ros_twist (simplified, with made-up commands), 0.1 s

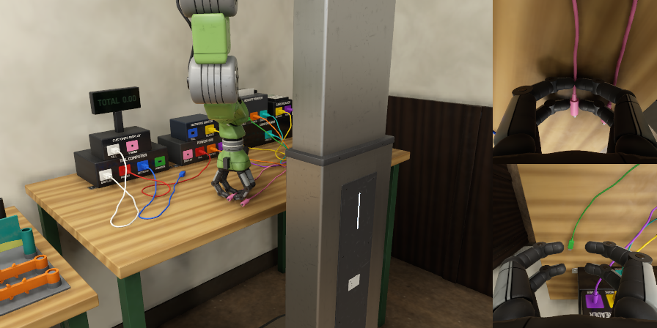R 405 -548 145, 0 0 -100, -2 100 0, 28, tips 19 -22 131, 18 22 131, -18 22 131, -18 -22 131. L 187 90 -2, 0 0 -100, -92 -39 0, 0, tips 18 7 131, 18 -8 131, -18 -14 131, -18 14 130. Base. Camera -724 810 477, 73 -61 -31, -65 -76 -2

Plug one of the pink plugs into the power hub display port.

right_twist: {linear: {x: 0.000, y: 0.000, z: 0.000}, angular: {x: 0.00, y: 0.00, z: 0.00}}
right_gripper: {position: 0.028}
right_thumb: {thumb_x: 0.000, thumb_y: 0.000, thumb_z: 0.000}
right_index: {index_x: 0.000, index_y: 0.000, index_z: 0.000}
right_middle: {middle_x: 0.000, middle_y: 0.000, middle_z: 0.000}
right_ring: {ring_x: 0.000, ring_y: 0.000, ring_z: 0.000}
left_twist: {linear: {x: 0.000, y: 0.000, z: 0.000}, angular: {x: 0.00, y: 0.00, z: 0.00}}
left_gripper: {position: 0.000}
left_thumb: {thumb_x: 0.000, thumb_y: -0.100, thumb_z: -0.109}
left_index: {index_x: 0.000, index_y: 0.129, index_z: -0.168}
left_middle: {middle_x: 0.000, middle_y: 0.139, middle_z: -0.150}
left_ring: {ring_x: 0.000, ring_y: -0.140, ring_z: -0.150}
cmd_vel: {linear: {x: 0.000, y: 0.000}, angular: {z: 0.00}}
